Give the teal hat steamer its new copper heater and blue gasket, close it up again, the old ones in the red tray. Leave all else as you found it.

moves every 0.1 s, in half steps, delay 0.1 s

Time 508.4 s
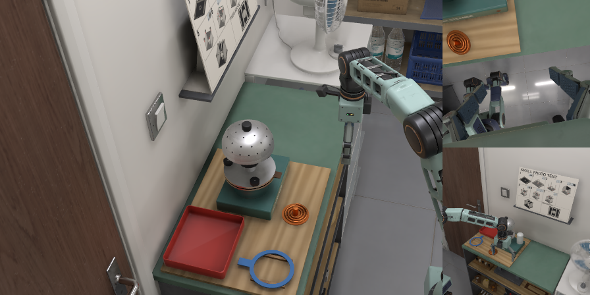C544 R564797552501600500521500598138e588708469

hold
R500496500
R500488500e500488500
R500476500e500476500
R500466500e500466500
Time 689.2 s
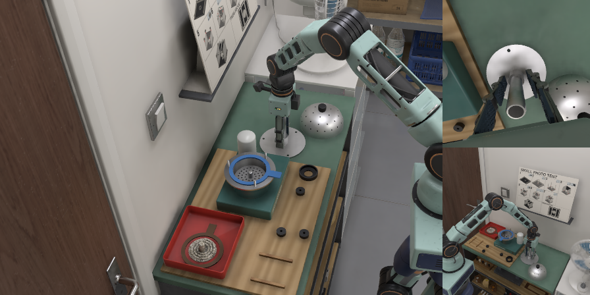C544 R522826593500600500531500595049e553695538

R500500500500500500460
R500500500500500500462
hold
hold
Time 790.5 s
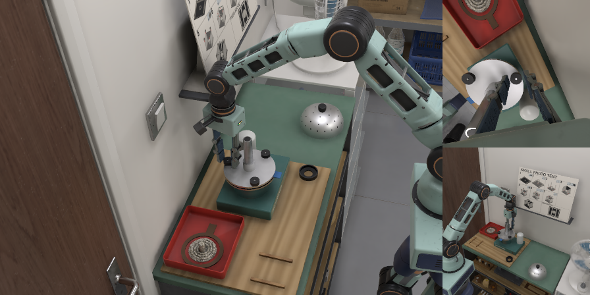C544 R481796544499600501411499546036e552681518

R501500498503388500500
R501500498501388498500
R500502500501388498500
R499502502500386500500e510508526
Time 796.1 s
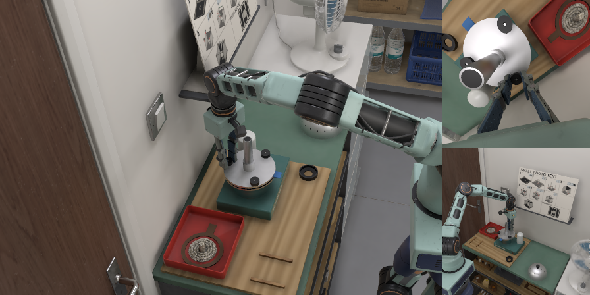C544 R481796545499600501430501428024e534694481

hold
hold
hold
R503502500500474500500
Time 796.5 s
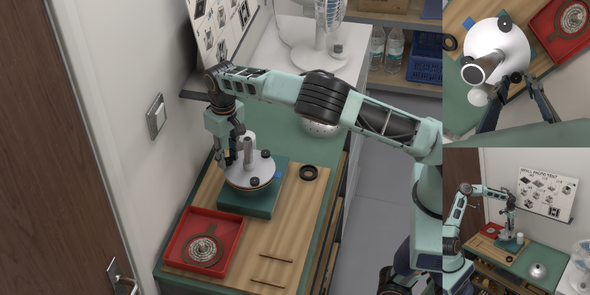C544 R481796545499600500430500428036e534694481

R503500500503430500500
R501498498503400500500
R500498500503390500500
R499500502500390500500e510484523
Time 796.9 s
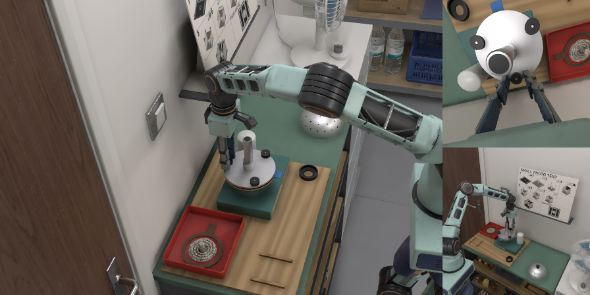C544 R481796544499600501479501402036e536691484

R500500500500388500500
R500500500501388498500
R500500500503388500500
R500500500502390501500
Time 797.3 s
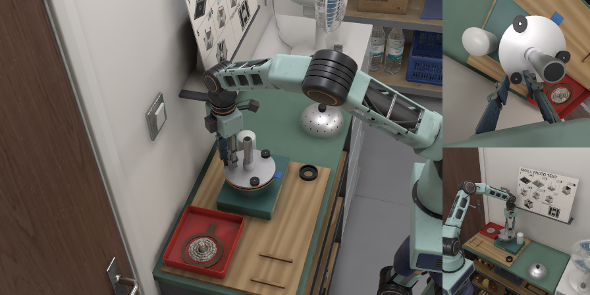C544 R481796545500600501560501420036e538687489

R501500498500392500500
R500500500503390500500
R500500500503388500500
R500500500501390498500
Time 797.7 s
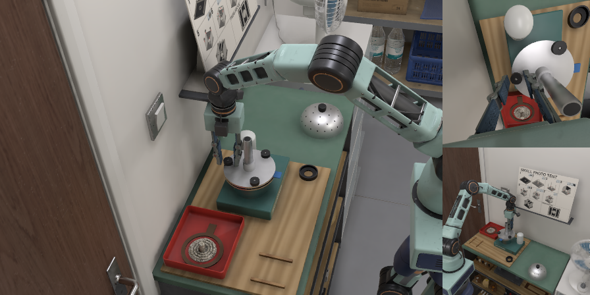C544 R481796545499600501600501490036e542684495

R500500500501390498500
R500500500500390500500
R500498500500388500500
R500500500503390500500
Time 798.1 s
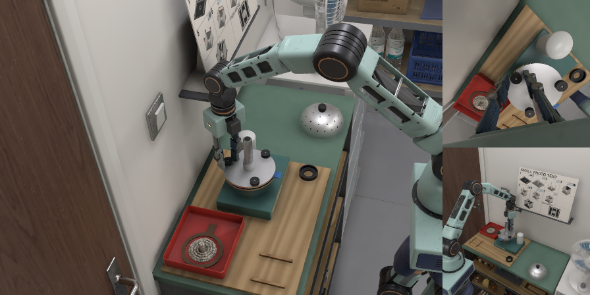C544 R481796544500600500573500568036e545682502

R500500500503390500500
R500500500501392498500
R499500502500390500500
R500500500500388500500
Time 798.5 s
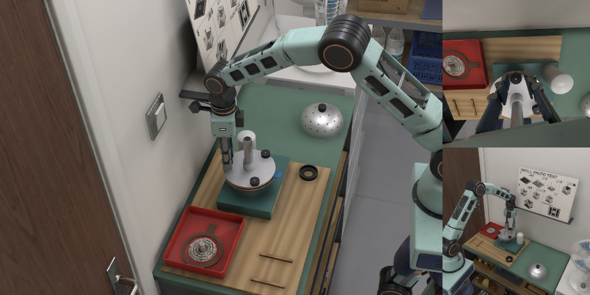C544 R481796544500600501498499600036e548680508

R500500500503390500500
R500500500503390500500
R500500500501390498500
R502500501501390498500
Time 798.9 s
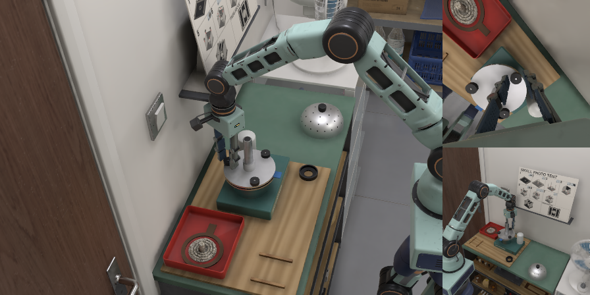C544 R481796544499600501424499565036e551680515

R500500500500390500500
R501500498500388500500
R500500500503390500500e510504520
R500500500503402500500
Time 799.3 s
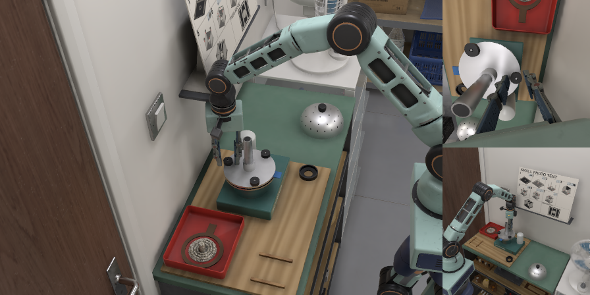C544 R481796545499600500401499486036e554681522

R501500498501426498500
R500500500500454500464
R500502500500480500500
hold
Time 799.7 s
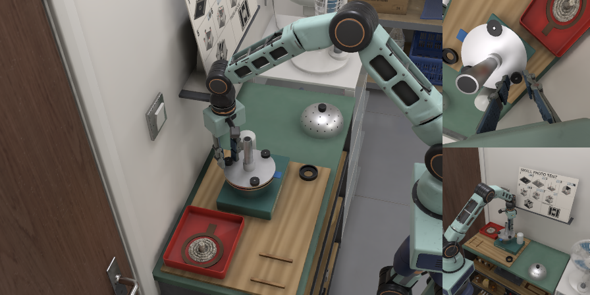C544 R481796544499600501419500441029e556682525

hold
hold
R500500500
R500500500500524500500
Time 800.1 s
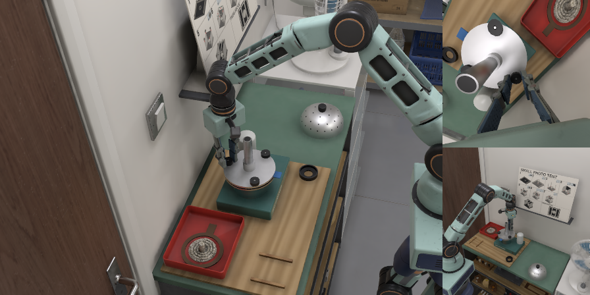C544 R481796544499600501419500441025e556682525

R500500500497566500500
R500500500497594500500
R500500500499602502500
R500500500499604502500
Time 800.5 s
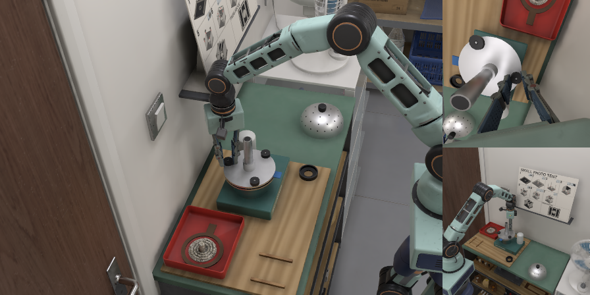C544 R481796544500600500401500489025e554681522

R500500500499604502500
R500500500500604500500
R500500500500604500500
R500500500499604502500
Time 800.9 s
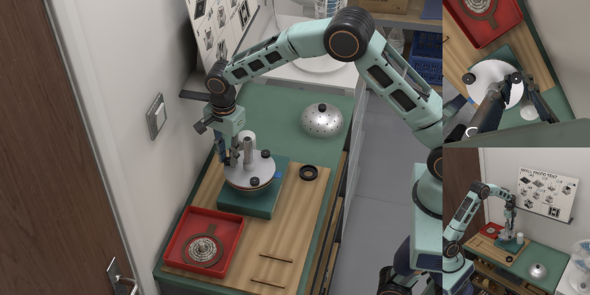C544 R481796544499600501423499564025e552680516

R500500500499604502500
R500500500497604500500
R500500500497606500500
R500500500497598500500
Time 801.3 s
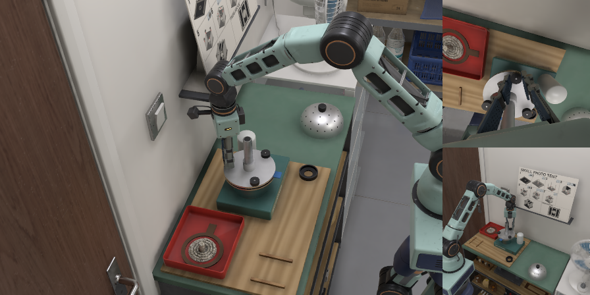C544 R481796544499600501490499600025e549680510

R499500502497584500500
R499500502499570502500
R500500500500554500500
R503500500500534500500
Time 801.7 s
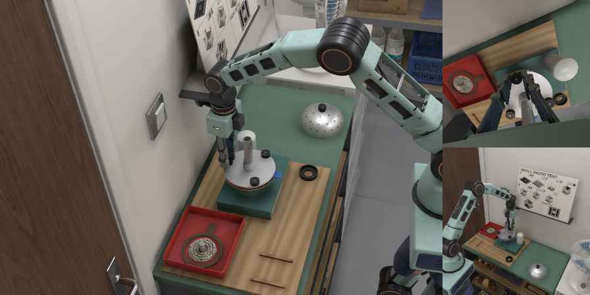C544 R481796544499600500546500589026e547681506

R500500500
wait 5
R500502500
hold
hold
R500502500500516500500
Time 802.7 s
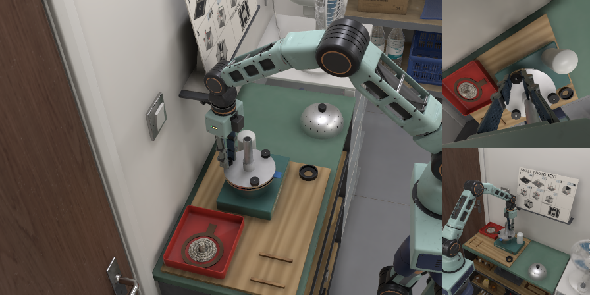C544 R481796544499600501554500584025e547681505

R500502500500530500500
R500502500500534500500
R500502500498534499500
R500502500498528499500e491506488
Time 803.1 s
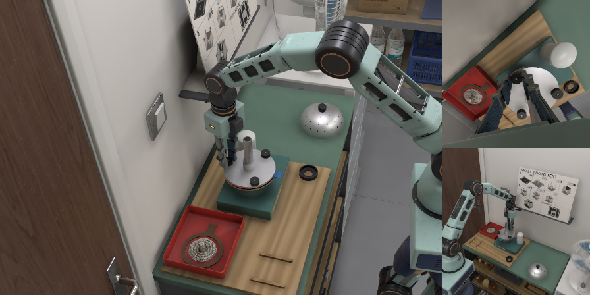C544 R481796544499600501568500573025e546681504

R499502502500524500500
R499502502500516500500
hold
hold
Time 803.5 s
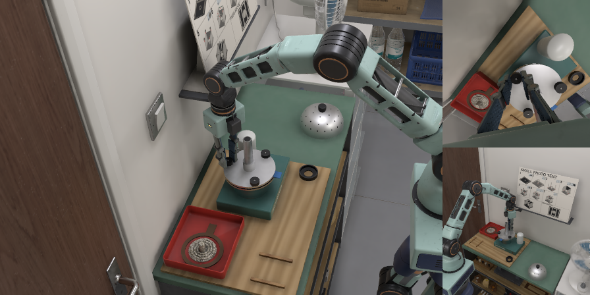C544 R481796544500600501578500563024e545682502

R500502500500504500512
hold
hold
R500500500
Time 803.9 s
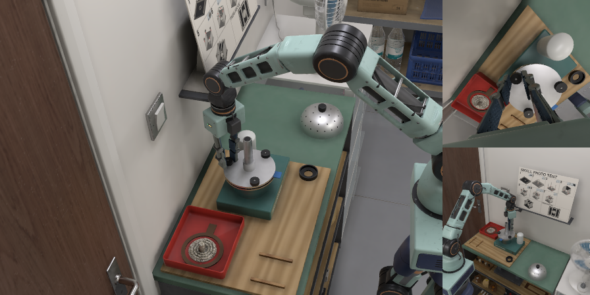C544 R481796545500600501578500562032e545682502

R500498500500494500500
R500498500500480500500
R500500500502468501500
R500500500502466501500
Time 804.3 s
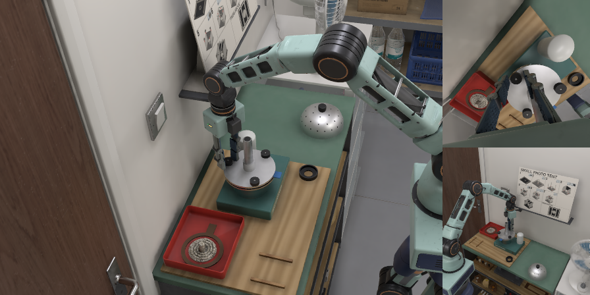C544 R481796544500600500574500567036e545682502

R500500500500468500500
R499500502500476500500
R500494500500486500500
R501482498500494500500
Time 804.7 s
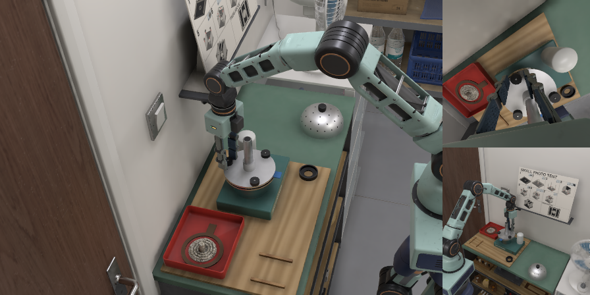C544 R481796545499600501557500582036e546681504

R500478500
R499480502
R499488489
R496494466
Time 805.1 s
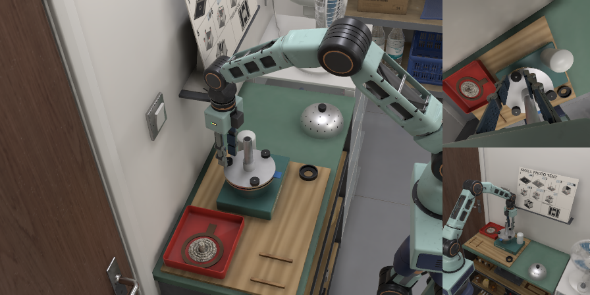C544 R481792545499600501555500584036e548680504

R497498445
R498500433500498500500
R514494430500496500506
R538486428501494498500
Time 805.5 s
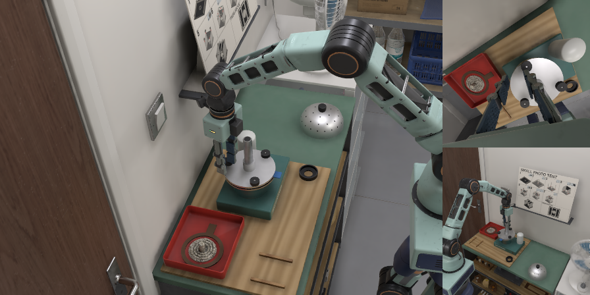C544 R480791534499600501554500584036e549677499

R561480446500492500510
R585478475498492499500
R598480507498492499505
R599486528498492499500
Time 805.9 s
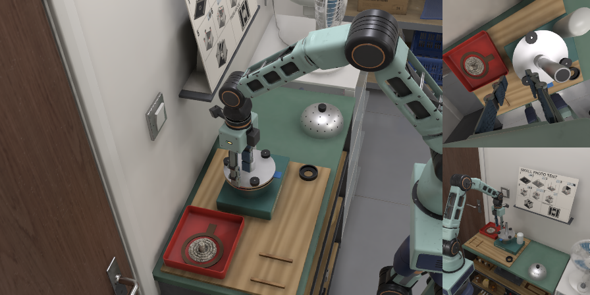C544 R493788523499600501550499587046e560668493

R597496542500492497504
R592504551500492497500
R584514555500492497504
R582524558500492497500
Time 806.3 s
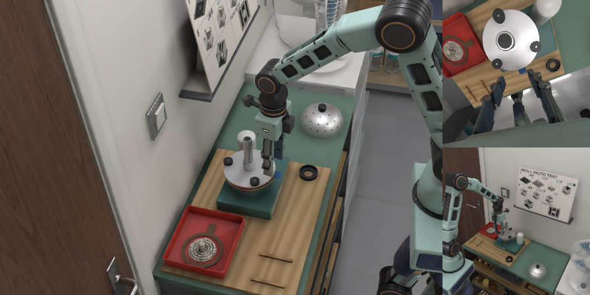C544 R514786531499600501544500590056e574660495

R575540560500492497505
R566552558500492497500
R554568554500492497504
R541580549501494498500
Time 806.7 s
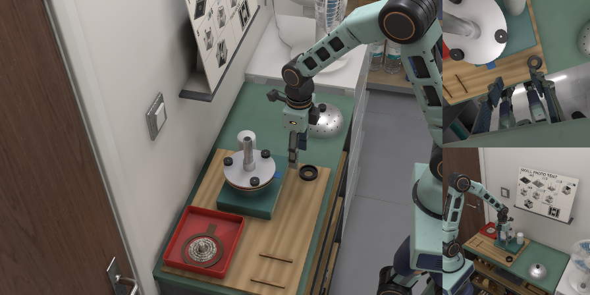C544 R531794543500600500538500592065e575661502

R527584541501494498503
R516580532500492500500
R506566522502494501500
R501546511
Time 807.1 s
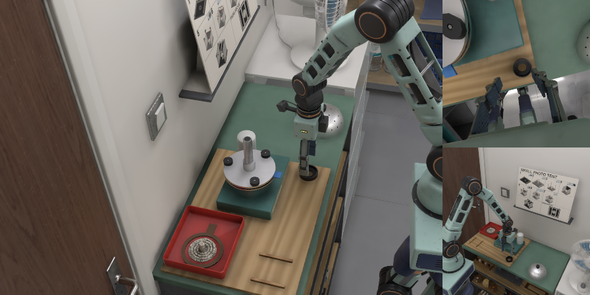C544 R537812552501600499533501594072e567669514

R499528504
R499512502500498500500
hold
R500498500
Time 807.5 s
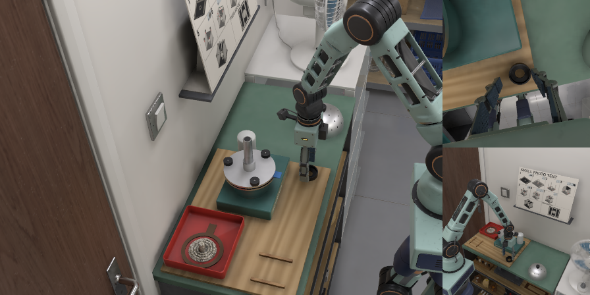C544 R537819554501600499531500595072e563673519

hold
hold
R504506508
R508512516
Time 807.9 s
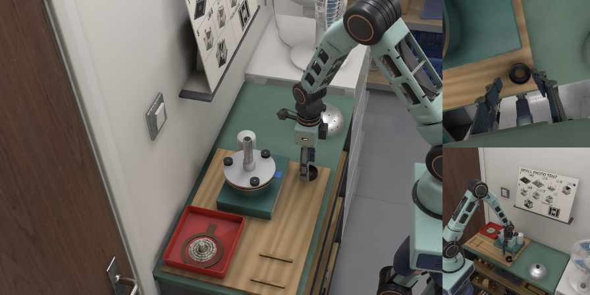C544 R537819554501600499531500595072e563673519

R505518514
R502522504
R500520500
R498514499
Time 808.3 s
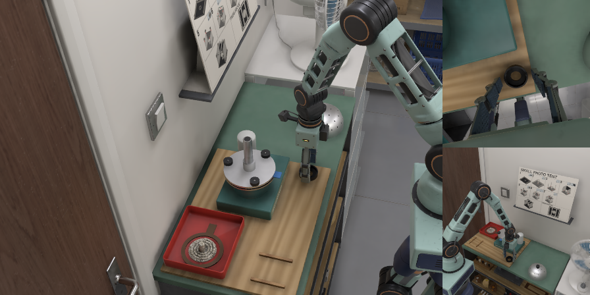C544 R539823556501600499531500595072e562675522

hold
R500502500
R500500500500502500460
R500500500500502500460
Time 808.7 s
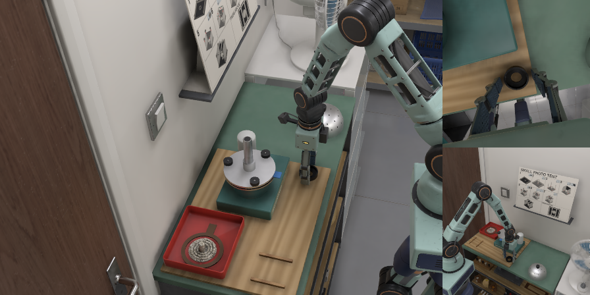C544 R538825556501600499531500595072e561676523

R500500500500500500460
R500500500500500500460
R500500500500500500490
R500500500500500500490
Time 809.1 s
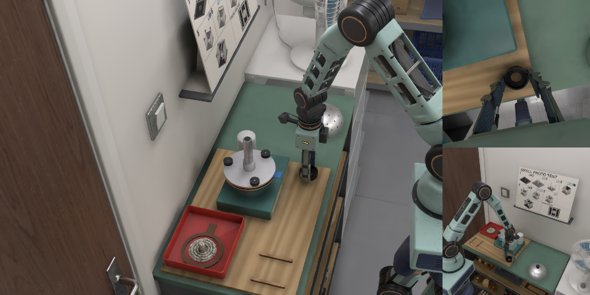C544 R538825556501600499532500595055e561676523

R500500500500500500490
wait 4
R500476500
R497448500
R492422497
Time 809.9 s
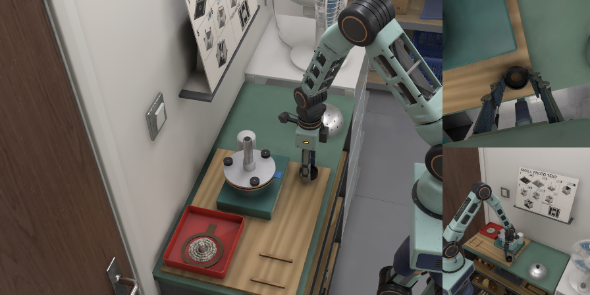C544 R538823556501600499532500595055e562675522

R485408493
R475402490
R468404486
R459406484
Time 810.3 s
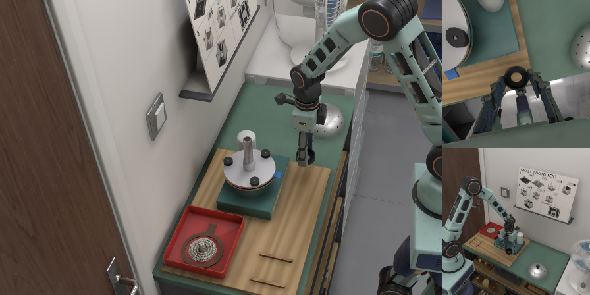C544 R535804555500600500532500595055e570666512

R453410482
R447414480
R441418478
R434424474
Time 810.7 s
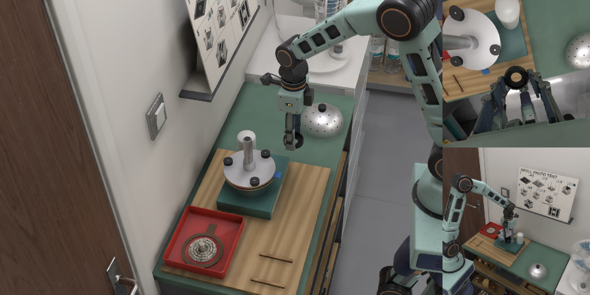C544 R525784551501600500532500595055e576661503

R431430472e487500480
R425438470
R419446468
R422466470
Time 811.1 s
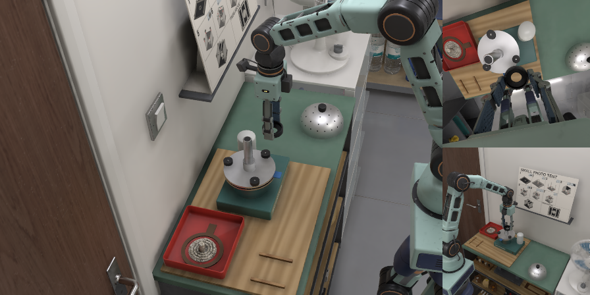C544 R510768545501600500532500595055e575660499

R432488473
R458510483
R479520491
R493516500
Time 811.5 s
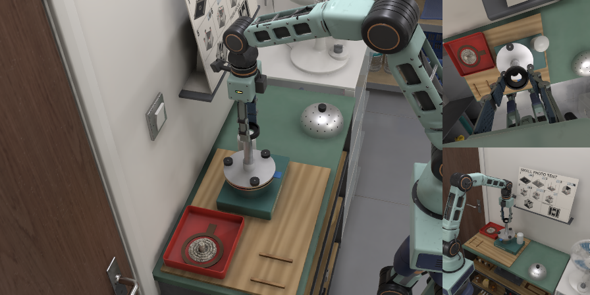C544 R496764540502600500532500595055e567664499

hold
hold
hold
R501512498
